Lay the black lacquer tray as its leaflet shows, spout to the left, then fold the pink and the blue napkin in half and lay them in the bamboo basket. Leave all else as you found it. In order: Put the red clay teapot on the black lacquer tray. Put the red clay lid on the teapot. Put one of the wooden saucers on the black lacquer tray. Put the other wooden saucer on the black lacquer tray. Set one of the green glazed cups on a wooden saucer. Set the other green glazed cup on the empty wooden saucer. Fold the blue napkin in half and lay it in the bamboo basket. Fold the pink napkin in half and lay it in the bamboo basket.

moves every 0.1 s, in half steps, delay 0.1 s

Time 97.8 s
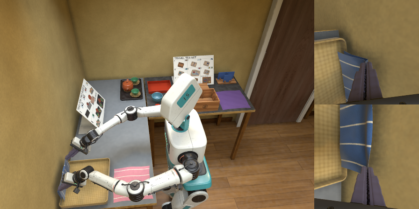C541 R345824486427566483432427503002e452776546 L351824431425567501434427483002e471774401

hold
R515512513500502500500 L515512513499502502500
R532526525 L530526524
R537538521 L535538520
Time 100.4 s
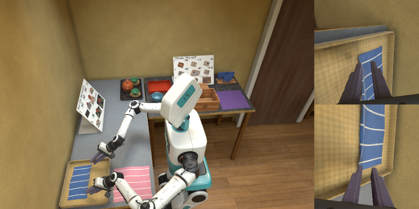C541 R388841493430569483429429503020e456783576 L394842437428569503431429484020e488779375

R619500493505492459500 L619500496505504459500
R627516491505492455500 L628516496505506455500
R627518491506492453500 L630518497505506455500e530476475
R628518489508492454500 L630518497505504455500
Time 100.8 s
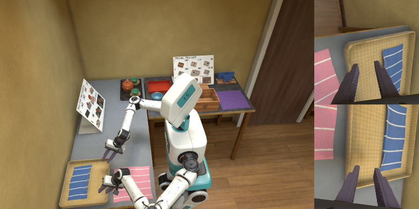C541 R410841492450585482414449499036e456779577 L416841436447585507416449484036e494774370

R627518491508492454500 L630518497506504453500
R627516491505492455500 L628518496506506453500
R622516491504492456500 L621518497505506455500
R599514491504494464500 L601514500504504464500
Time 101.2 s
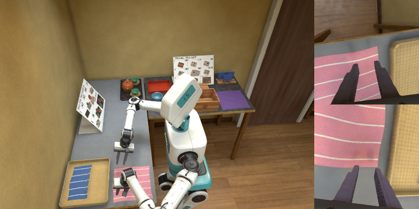C541 R437844490481597484402480491036e456780575 L443844435478597512403479486036e501772365

R572512495504496472500e496504482 L576510499504502472500e509498492
R541506496503498483500 L542506498501502482500
hold
hold
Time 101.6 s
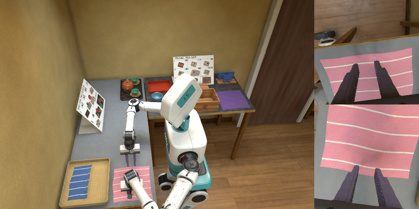C541 R453846488502599486401500488036e455781572 L460847435498599514401500488036e503772364

L500500500500500500500
hold
R499504502 L500504500
R499522506 L498520499
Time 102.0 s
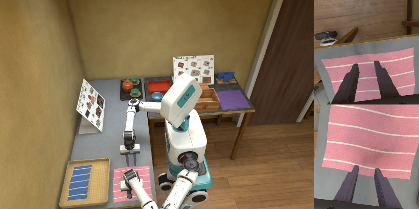C541 R453846488502599486401501488036e455781572 L460847435498599514401500488036e504772364

R498540508 L497538501
R498544508499500502500 L497544501
R497542505 L498542499
R499532502 L500530500
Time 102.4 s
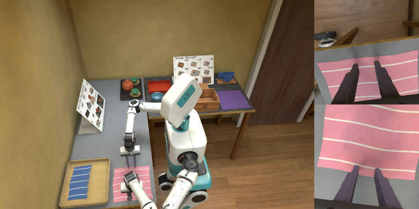C541 R453853490502599486401500488036e456785574 L459853435499599514401500488036e503775364

R500522500 L500520500
L500510500
hold
L500506500500500500500
